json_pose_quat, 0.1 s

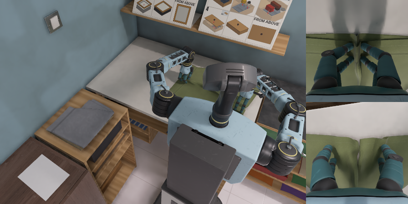R 555 -29 34, -1 0 -100, -100 4 1, 111, tips 19 -64 132, 19 63 132, -19 63 132, -19 -63 132. L 576 366 16, 1 0 -100, 100 -4 1, 15, tips 18 16 130, 19 -15 130, -19 -15 130, -19 16 130. Base. Camera -476 -71 1072, 55 36 -75, 54 -84 -2
{"right": {"position": [0.555, -0.029, 0.034], "rotation": [0.001, 0.692, -0.722, -0.003], "gripper": 0.111, "thumb": [0.019, -0.064, 0.132], "index": [0.019, 0.063, 0.132], "middle": [-0.019, 0.063, 0.132], "ring": [-0.019, -0.063, 0.132]}, "left": {"position": [0.576, 0.366, 0.016], "rotation": [0.004, 0.722, 0.691, 0.003], "gripper": 0.015, "thumb": [0.018, 0.016, 0.130], "index": [0.019, -0.015, 0.130], "middle": [-0.019, -0.015, 0.130], "ring": [-0.019, 0.016, 0.130]}, "base": [0.000, 0.000, 0.000]}

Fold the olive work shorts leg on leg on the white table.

{"right": {"position": [0.556, -0.028, 0.034], "rotation": [0.002, 0.692, -0.722, -0.003], "gripper": 0.112, "thumb": [0.019, -0.064, 0.131], "index": [0.019, 0.064, 0.131], "middle": [-0.019, 0.064, 0.131], "ring": [-0.019, -0.064, 0.131]}, "left": {"position": [0.576, 0.366, 0.012], "rotation": [0.004, 0.722, 0.691, 0.000], "gripper": 0.018, "index": [0.019, -0.018, 0.131], "middle": [-0.019, -0.016, 0.130]}}
